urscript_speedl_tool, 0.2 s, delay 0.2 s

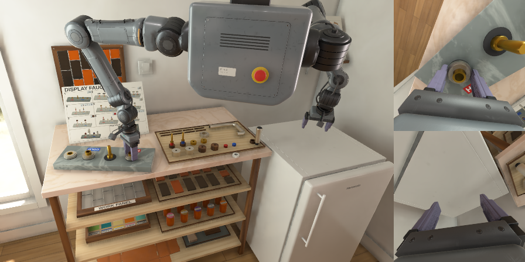R 594 578 1145, 11 88 46, -97 0 23, 94. L -279 712 1050, 0 100 0, -64 0 77, 55. Base. Camera 766, 2 48 88, 100 -4 0

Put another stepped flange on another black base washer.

speedl(in_tool([0.000, 0.000, 0.000, 0.00, 0.00, 0.00]), a=5) # right
rq_move(0) # right
speedl(in_tool([-0.001, 0.000, 0.011, 0.00, 0.00, 0.00]), a=5) # left
rq_move(132) # left
set_base([0.000, 0.000, 0.00])
